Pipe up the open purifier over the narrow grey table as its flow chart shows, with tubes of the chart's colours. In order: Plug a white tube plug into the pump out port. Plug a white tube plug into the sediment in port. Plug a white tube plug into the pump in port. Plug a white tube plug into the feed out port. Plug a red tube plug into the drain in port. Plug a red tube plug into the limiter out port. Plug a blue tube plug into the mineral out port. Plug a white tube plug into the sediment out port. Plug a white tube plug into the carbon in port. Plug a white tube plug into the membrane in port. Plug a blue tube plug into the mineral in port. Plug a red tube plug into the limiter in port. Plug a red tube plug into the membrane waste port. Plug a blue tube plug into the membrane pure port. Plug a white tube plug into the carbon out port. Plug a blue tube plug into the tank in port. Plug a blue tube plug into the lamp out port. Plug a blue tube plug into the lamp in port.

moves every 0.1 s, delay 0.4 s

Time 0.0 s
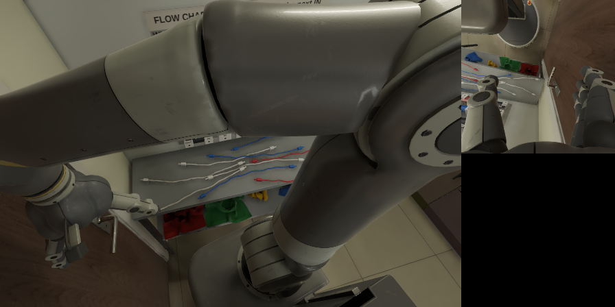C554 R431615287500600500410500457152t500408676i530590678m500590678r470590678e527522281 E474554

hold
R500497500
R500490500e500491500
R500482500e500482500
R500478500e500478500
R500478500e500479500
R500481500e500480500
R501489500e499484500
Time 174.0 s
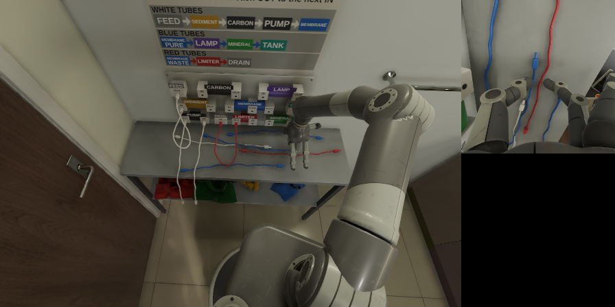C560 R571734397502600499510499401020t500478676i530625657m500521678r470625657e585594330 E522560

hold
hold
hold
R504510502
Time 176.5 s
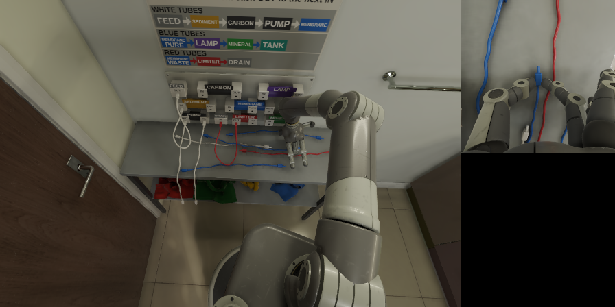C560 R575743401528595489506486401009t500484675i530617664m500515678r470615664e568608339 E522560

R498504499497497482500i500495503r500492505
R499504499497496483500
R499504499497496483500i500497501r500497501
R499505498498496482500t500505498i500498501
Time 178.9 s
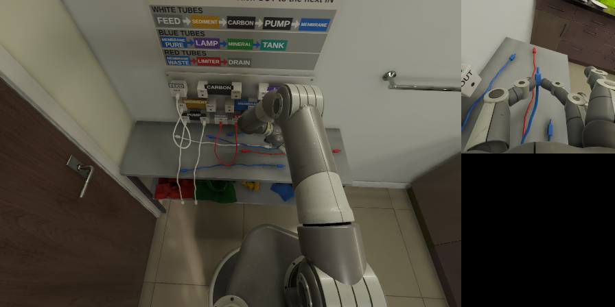C560 R573717392585553498508483402007t500484675i530595676m500514677r470595676e535599341 E522560

R501445493499500501500e506457477
R501445493500500501500e505459475
R501445493500499500500e505461473
R500445493499499500500
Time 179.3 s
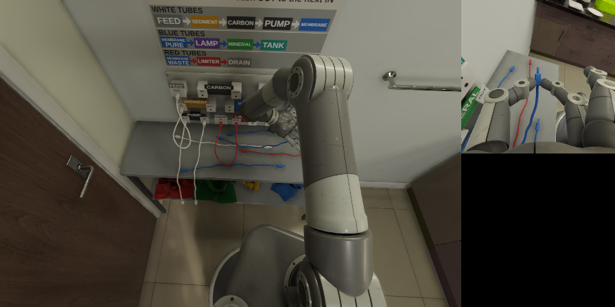C560 R574692389584555500511483402007t500484675i530595676m500514677r470595676e538576334 E522560

R500446491499498501500
R500447487500496501500
R498448482501494502500
R496449477501492502500
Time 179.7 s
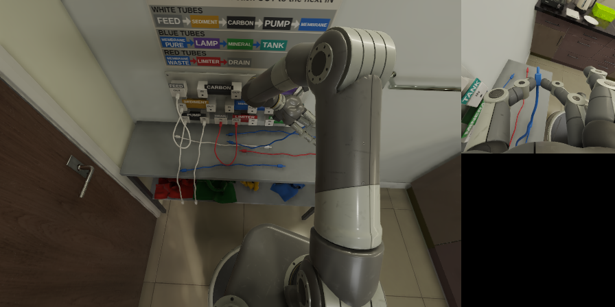C560 R574668386583556501513483402007t500484675i530595676m500514677r470595676e541557323 E522560

R496453473500491502500
R495461471500489503500
R495466471501488503500
R495472470501488503500
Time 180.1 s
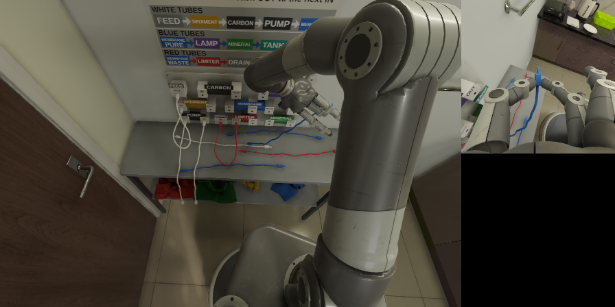C560 R573644380581558508521484403007t500484675i530595676m500514677r470595676e543539305 E522560

R495477470500487503500
R498483472498486504500
R501492475495484504500
R505504480493484503500
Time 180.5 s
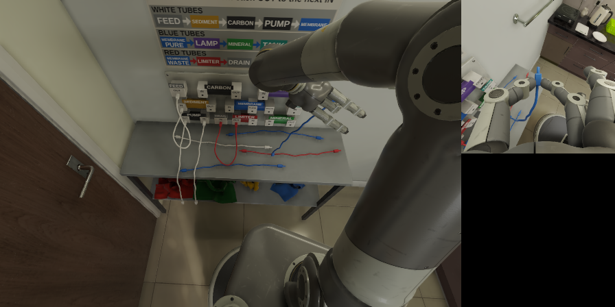C560 R571626368576561522538487408007t500484675i530595676m500514677r470595676e542524278 E522560

R509519489491485502500
R513532498488486501500
R515543506487487500500
R515549512489489500500
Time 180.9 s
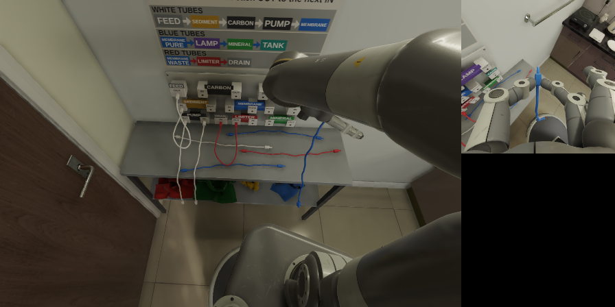C560 R570619356566565537558487420007t500484675i530595676m500514677r470595676e539519250 E522560

R511551515492490500500
R508550517495490500500
R504550519498490501500
R501550521500491502500
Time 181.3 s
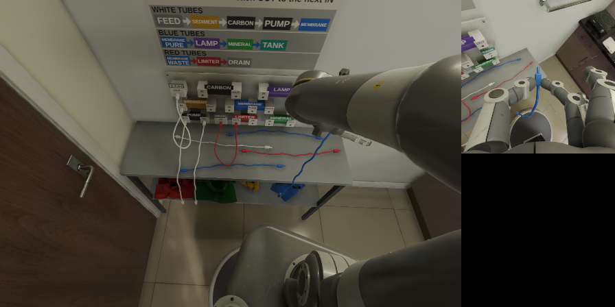C560 R574632354556573539574476438007t500484675i530595676m500514677r470595676e540519251 E522560

R498550522501491503500
R496549523502490504500
R494548523504490505500
R493548524505491507500
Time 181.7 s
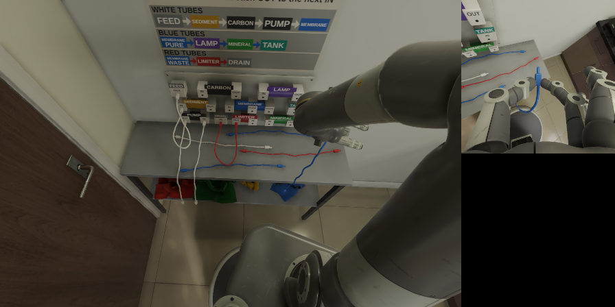C560 R578655362550577540583471452007t500484675i530595676m500514677r470595676e547523274 E522560

R492548525505491507500e540537540
R491547526505491507500
R491547527505492508500
R491546527505492508500
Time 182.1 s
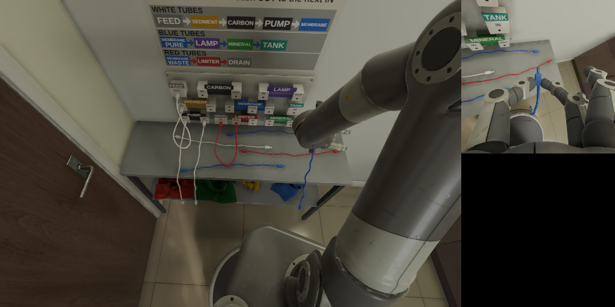C560 R577677372540578548590476465007t500484675i530595676m500514677r470595676e555534296 E522560

R492545529505492508500
R494542533505492507500
R496536539504494506500
R497529541503496505500
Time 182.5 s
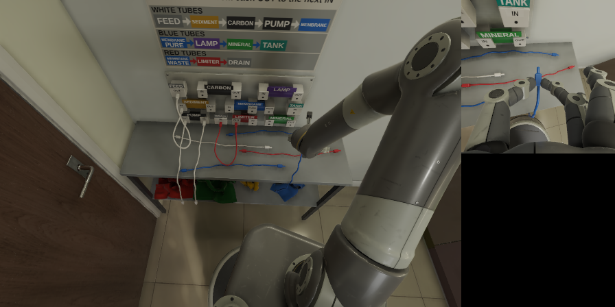C560 R573699382525579556596487476007t500484675i530595676m500514677r470595676e572552312 E522560

R498518538
R500509529501499501500
R501503518
R501500510
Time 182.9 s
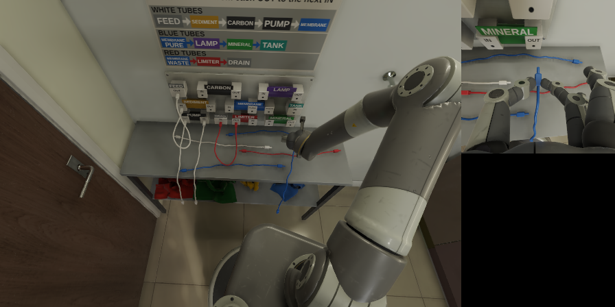C560 R570718397511578562599497486007t500484675i530595676m500514677r470595676e585573322 E522560

R500500505
hold
hold
hold
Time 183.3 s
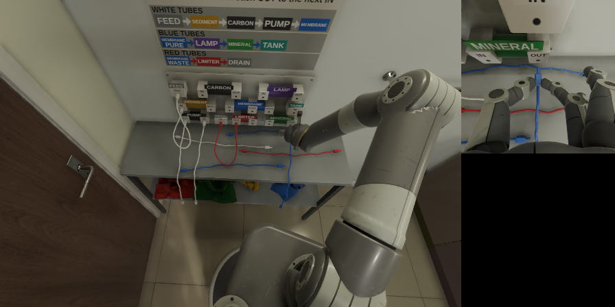C560 R570723409507577563599500489007t500484675i530595676m500514677r470595676e585582326 E522560

hold
hold
hold
hold
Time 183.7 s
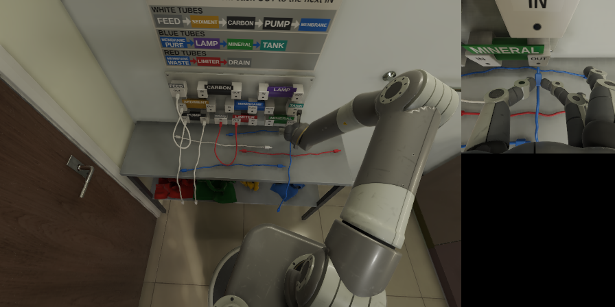C560 R570723410507577563599500488007t500484675i530595676m500514677r470595676e585582326 E522560

hold
hold
hold
hold
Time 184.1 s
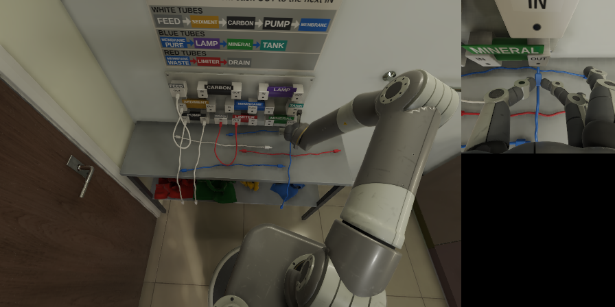C560 R570723410507577564599500488007t500484675i530595676m500514677r470595676e585582326 E522560

hold
hold
hold
hold
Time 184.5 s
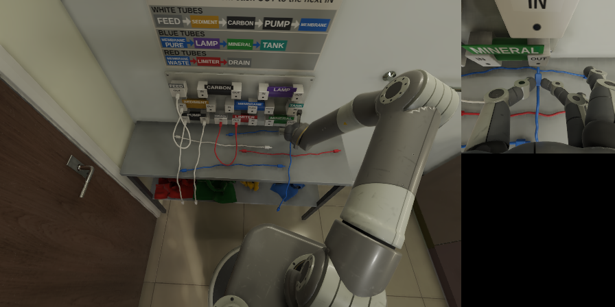C560 R570723410507577564599500488007t500484675i530595676m500514677r470595676e585582326 E522560

hold
hold
hold
hold
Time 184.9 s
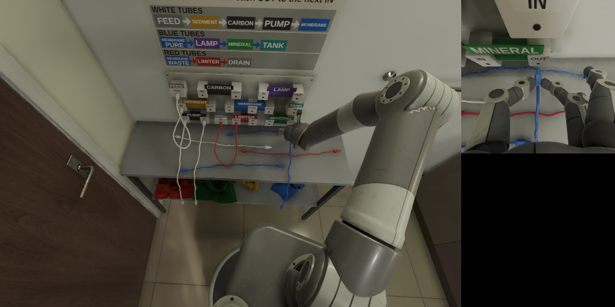C560 R570723410507577564599500488007t500484675i530595676m500514677r470595676e585582326 E522560

hold
hold
hold
hold
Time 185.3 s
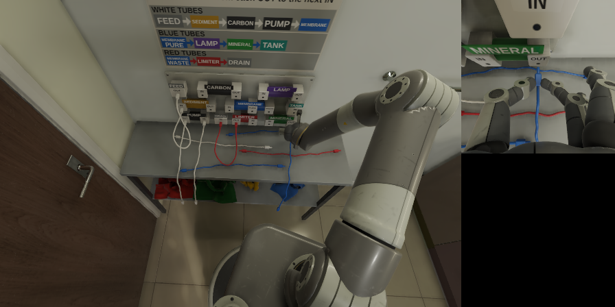C560 R570723410507577564599500488007t500484675i530595676m500514677r470595676e585582326 E522560

hold
hold
hold
hold
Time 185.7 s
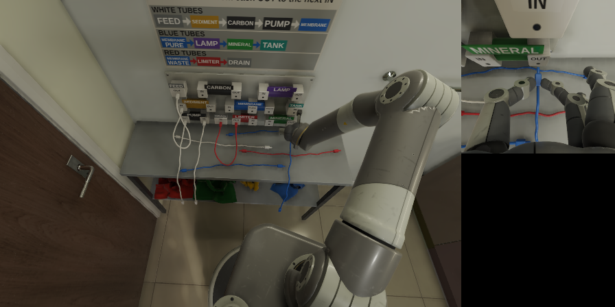C560 R570723410507577564599500488007t500484675i530595676m500514677r470595676e585582326 E522560

hold
hold
hold
hold
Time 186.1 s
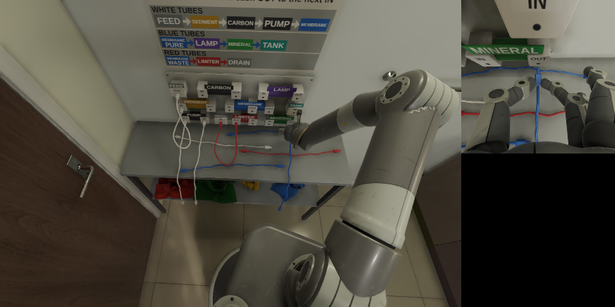C560 R570723410507577564599500488007t500484675i530595676m500514677r470595676e585582326 E522560

hold
R500501503496502501500
R500501506493503501500
R499500507
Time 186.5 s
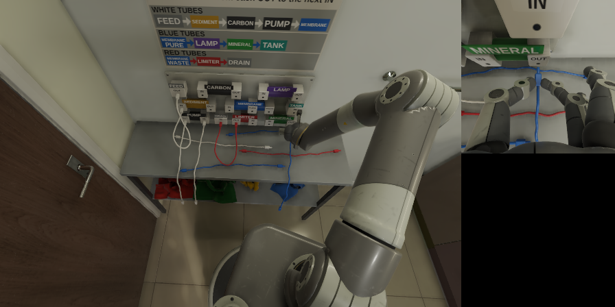C560 R570723410507577564599500488007t500484675i530595676m500514677r470595676e585582326 E522560

R500499506498500500500
R502499505
R500499506
R499499504
